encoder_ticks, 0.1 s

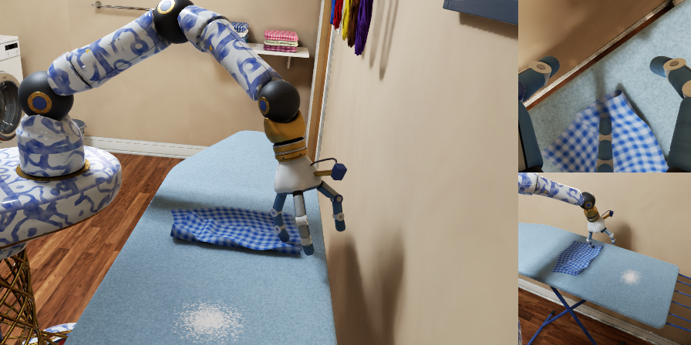R joints 33 54 -53 81 51 45 104, 315 -582 918, 7 -37 -93, -93 30 -20, 107, tips 0 -62 147, 54 31 147, -51 31 147. Torso joints 512. Camera -279 -1064 1358, 63 67 -39, 75 -66 7
2426,2659,1448,2973,2631,2564,3228,107,0,-62,147,54,31,147,-51,31,147,512

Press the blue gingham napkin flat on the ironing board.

2393,2647,1444,3006,2630,2545,3237,112,0,-63,147,54,32,147,-58,33,146,512
